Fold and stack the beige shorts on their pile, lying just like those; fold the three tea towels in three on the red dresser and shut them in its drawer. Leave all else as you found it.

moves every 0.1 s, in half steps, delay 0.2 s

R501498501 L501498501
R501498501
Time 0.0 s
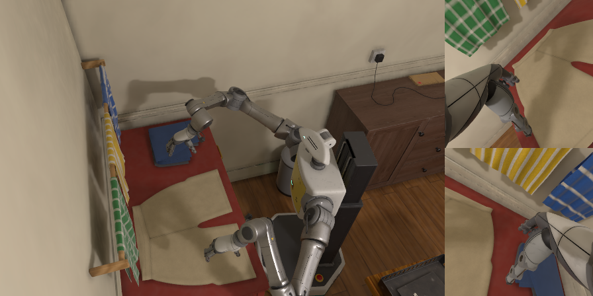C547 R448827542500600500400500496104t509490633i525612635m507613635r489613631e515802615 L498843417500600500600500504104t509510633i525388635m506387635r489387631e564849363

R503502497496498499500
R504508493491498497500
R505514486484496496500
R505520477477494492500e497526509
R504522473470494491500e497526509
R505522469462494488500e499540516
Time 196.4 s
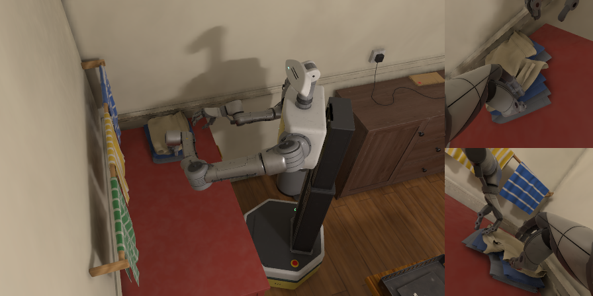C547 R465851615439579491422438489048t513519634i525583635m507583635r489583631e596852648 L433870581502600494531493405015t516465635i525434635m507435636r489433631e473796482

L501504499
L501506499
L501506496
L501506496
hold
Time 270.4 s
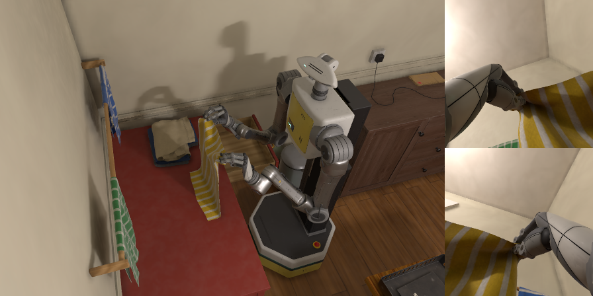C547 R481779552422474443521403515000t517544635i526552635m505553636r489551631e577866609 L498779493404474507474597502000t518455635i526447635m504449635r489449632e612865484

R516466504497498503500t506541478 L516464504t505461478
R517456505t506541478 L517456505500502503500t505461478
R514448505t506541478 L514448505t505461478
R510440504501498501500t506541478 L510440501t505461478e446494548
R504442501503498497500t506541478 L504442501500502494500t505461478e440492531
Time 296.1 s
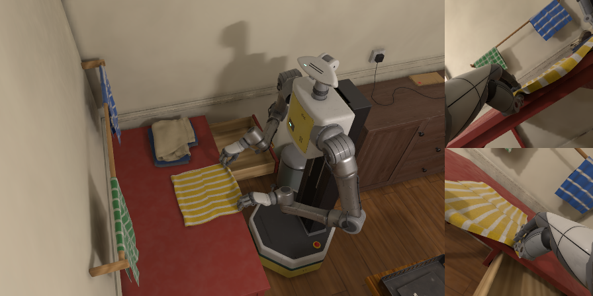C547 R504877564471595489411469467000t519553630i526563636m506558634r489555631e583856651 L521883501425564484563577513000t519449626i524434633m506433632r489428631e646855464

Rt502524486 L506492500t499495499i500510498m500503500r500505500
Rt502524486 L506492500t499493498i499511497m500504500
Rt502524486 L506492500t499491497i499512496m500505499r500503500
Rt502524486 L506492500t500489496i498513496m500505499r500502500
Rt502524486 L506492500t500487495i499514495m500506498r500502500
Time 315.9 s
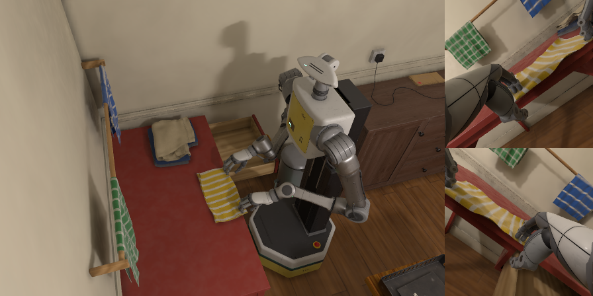C547 R512883556459590483417456467048t513520634i525583636m506585635r489582631e604857643 L528883498454588492587547515048t514480634i525417635m507415636r489417631e656855478

Lm500505499
R501502501500500500500m501494499 L503500500500500500500i500501500
R501500501499500504500 L503498500499500501500m499505499
R501496501496500507500i500501500 L501494499499500507500t500501500i500500499m499504499
R501490501495500511500 L500490500497500511500i500499499
R501486501493500516500t500499500i500502501m499500500r500501500 L501486501498500517500t500502500i500498500m500498500r500499500
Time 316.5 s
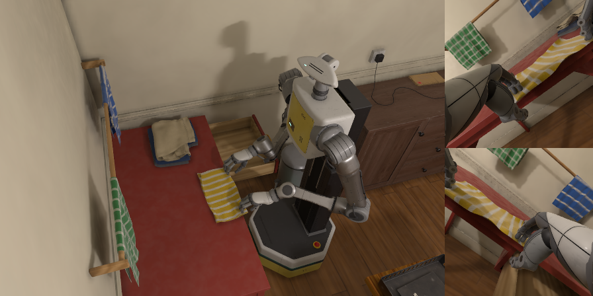C547 R512882556457589483418454467045t514520634i525580635m507581635r489582631e605857643 L529882498453588492587547515045t514480634i525419636m507418635r489417631e657855479

R501486501492500520500m499504500 L503486503498500520500m501496501
R499490501493500519500t500497500i500503500m500506500r500503500 L500490500498500517500t500503500i500497501m501495501r500497500
R490494499t499497500i500503500m500506500r500503500 L496492499t499504500i500496500m500495500r500496500
R480494495i500502500r500502500 L491496497t500502500i500498500m500497500r500498500
R474494492500500497500t499495500i500504500m500505500r500504500 L487496496t499504500i500496500m500495500r500496500
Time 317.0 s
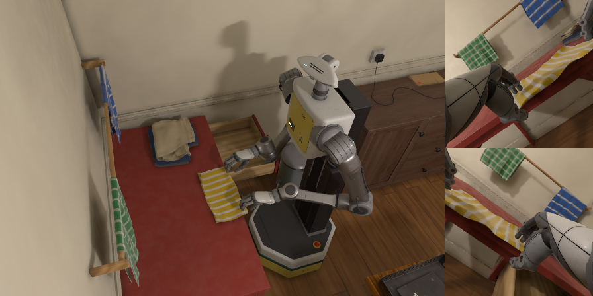C547 R511879556445581478425441470047t513519634i525583636m506582635r489583631e612856642 L528879498442580490579559514049t513482634i525417636m507417636r489416631e662854487

R473498493503500494500r500504500e459512499 L486500495501500496500t499504500i500496500m500496500r500496500
R477504495504500490500i500503500 L486504495503500489500
R483512495507500484500t500501500i500499500m500499500r500499500 L487512496501500482500t500500499i500500499m500500499r500500501
R487518496509500479500 L491518497502500477500t500499500i500501500m500501500r500501500
R494518497509500479500t501504500i500497500m500497500r500497500 L497518500504500479500t501497500i500503500m500503500r500503500
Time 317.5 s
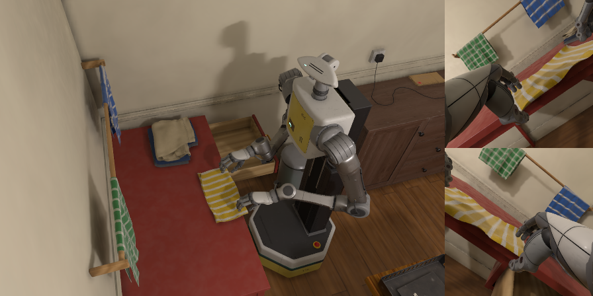C547 R505879554448583479423444469059t512513634i525588635m507588635r489589631e604858641 L525879497444582491581557514061t512488634i525411636m507411635r489410631e658856483

R500510500507500481500t500505500m500499500r500498500 L501512501504500484500t500493500i500503500m500502500
R507502501504500490500t501514498i499493499m500497500r500497500 L506504503t500499500i500501500m500501500
R517500502501500499500t500502500i500498500 L509500503499500499500t500498500i500501500r500503500
R523500502500500503500t500502500i500498500m500498500r500496500 L511500503499500501500t500490498i500508499m500505499r500506500
R526502505499500504500t500506500i500494500m500496500r500494500 L514500503t500499500i500501500m500501500r500501500
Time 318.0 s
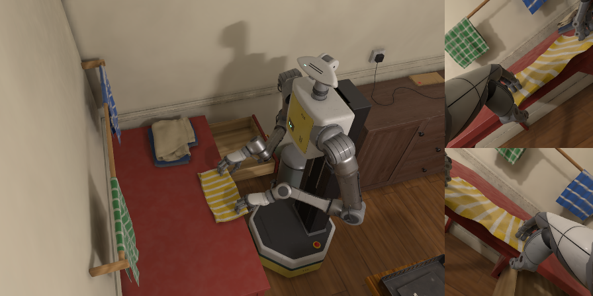C547 R504883554462591484416459466050t514520634i525585635m507587635r489586631e595860640 L524883496457590493588544515054t513483634i525413635m506412635r489413631e651857476

R526502505t500498500i500498500m500497500r500499500 L517500502500500503500t500499500i500503500m500504500r500502500
R523500505499500501500t499500500m500499500r500499500 L514500503t500500501m500500501r500502500
R518502504499500501500t499494500m500497500r500502500 L510500501499500501500t500491499i500506500m500503500r500504500
R513502504m500496500 L507500501t500501500i500502500r500501500
R507500501 Lt500498500i500502500r500501500
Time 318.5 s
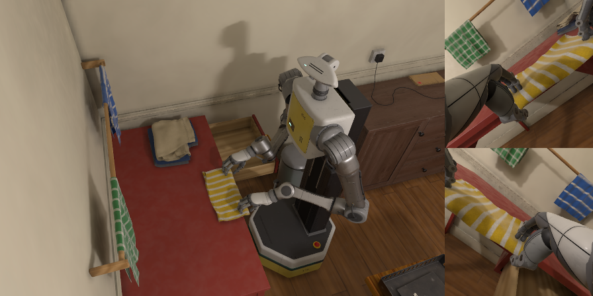C547 R510883555459590483417456466045t514523634i525582635m507584635r489582631e603858641 L528883497455589492588546515049t514480634i525416635m506414635r489417631e655856478

R504502501i500499500m500495500 Lt499505501m500504500r500499500
hold
Lm500505500
Lt500501500
Rm500495499
